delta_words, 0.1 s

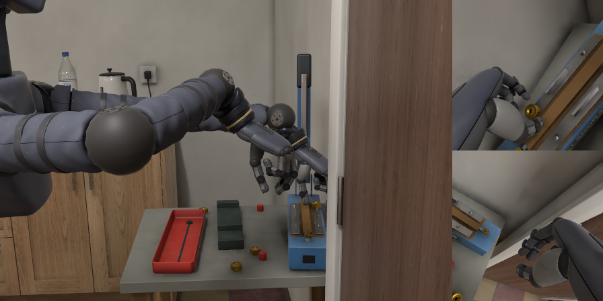R 82 323 1004, 0 100 0, 99 0 -10, 11, tips 15 34 125, 23 59 125, 7 60 126, -10 40 66, -21 39 60. L 210 445 1256, -3 100 1, -90 -3 44, 20, tips 20 -25 124, 15 -76 126, 7 -44 69, -9 -40 61, -21 -39 56. Base. Camera 525, -1 24 97, 100 2 0

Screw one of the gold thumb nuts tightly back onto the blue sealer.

R right 0 close 1t500500500i500499500m500500500r500500499l500500500 L down 1 away 1 tipaway 0t494502500i500505499m499500505r500500502l501500502 B500500500
